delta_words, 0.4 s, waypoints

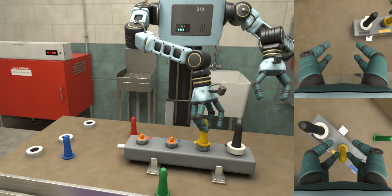R 207 321 669, 16 95 -28, -86 0 -51, 44, tips 19 -30 131, 19 30 131, -19 16 133, -19 -16 133. L 448 242 752, -7 90 -42, -95 6 29, 60, tips 19 38 131, 19 -38 131, -19 -38 131, -19 38 131. Base. Camera 493, 0 32 95, 100 0 0

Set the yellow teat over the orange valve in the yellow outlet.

R down 4 away 1 cw 1 close 1t500500500i500500500m500496499r500505499 L right 0 tipaway 0 close 1t500500500i500500500m500499500r500501500 B500500500
